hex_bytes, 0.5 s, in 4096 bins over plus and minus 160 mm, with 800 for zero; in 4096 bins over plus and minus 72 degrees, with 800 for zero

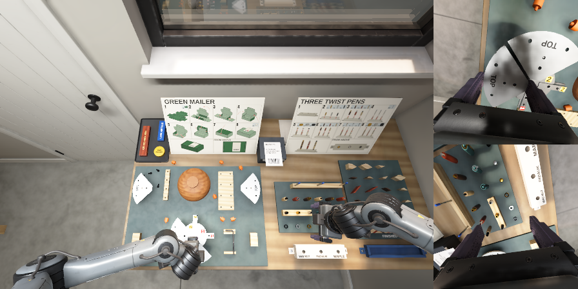R 359 784 4, 0 100 0, -17 0 -98, 94. L -89 879 -106, 0 100 0, -1 0 100, 85. Base. Head 0 69. Camera 1813, 0 93 36, 100 0 0

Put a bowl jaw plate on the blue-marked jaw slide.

80080080080080080000080980185D800800800330800800800800800
